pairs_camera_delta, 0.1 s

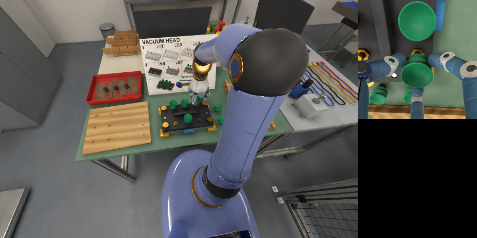R 89 -98 697, 0 53 85, 38 -78 49, 35, tips 0 -25 147, 22 12 146, -23 13 146. Base. Head -9 57. Camera 635, 0 -54 -84

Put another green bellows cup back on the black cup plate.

position x=+0 y=+1 z=+1 rotation rx=+0.1 ry=+0.0 rz=+0.0 grip=-15 thumb thumb_x=+0 thumb_y=+2 thumb_z=+0 index index_x=-4 index_y=-2 index_z=-1 middle middle_x=+4 middle_y=-2 middle_z=-1 | base forward=+0 left=+0 turn_left=+0.0 | head pan=+0.0 tilt=-0.1
